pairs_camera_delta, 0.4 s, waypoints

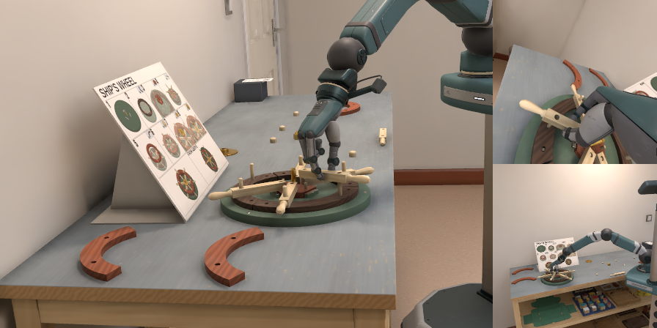R 149 15 1271, 17 98 14, -82 22 -54, 6, tips 15 31 124, 16 59 125, 7 45 63. Base. Camera 417, -7 -97 -25

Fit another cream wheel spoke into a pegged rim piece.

position x=+1 y=+14 z=+3 rotation rx=-0.1 ry=+0.1 rz=-0.1 grip=-6 thumb thumb_x=+1 thumb_y=+16 thumb_z=-5 index index_x=+3 index_y=-14 index_z=-5 middle middle_x=+0 middle_y=-1 middle_z=+1 | base forward=+0 left=+0 turn_left=-0.1
